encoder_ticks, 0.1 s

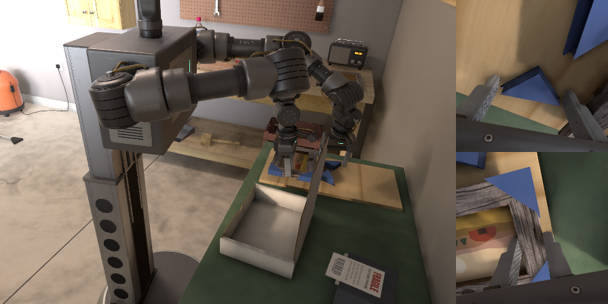R joints 101 -16 -117 87 -64 2 21, 478 77 915, 17 -2 -98, -13 -99 0, 29. L joints 95 6 -130 58 -66 21 -118, 638 206 888, -2 14 -99, -99 -12 0, 81. Torso joints 764. Base. Camera 410 -889 1525, -13 85 -50, 98 17 4
3194,1861,717,3035,1318,2076,2286,29,3132,2115,573,2711,1301,2284,701,81,764,0,0,2048

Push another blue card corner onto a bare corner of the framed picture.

3193,1861,716,3035,1319,2076,2284,0,3132,2112,572,2710,1300,2281,703,63,764,0,0,2048
